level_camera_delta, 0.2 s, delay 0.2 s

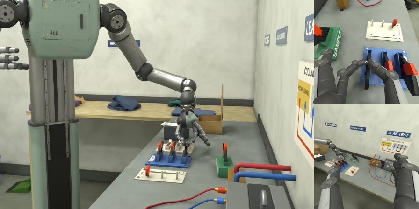R -420 41 1084, 99 7 14, 15 -20 -97, 126, tips 0 -75 145, 23 74 147, 0 74 147, -23 74 147. L 128 390 1471, -7 70 -71, -99 6 16, 1, tips 0 10 145, 23 -83 143, 0 -9 147, -23 -91 139. Base. Camera 477, 0 15 99, 100 0 0

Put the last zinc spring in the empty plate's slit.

R500500500 L500503500500500500499t500494497i500500500m500509496r500500500 B500500500
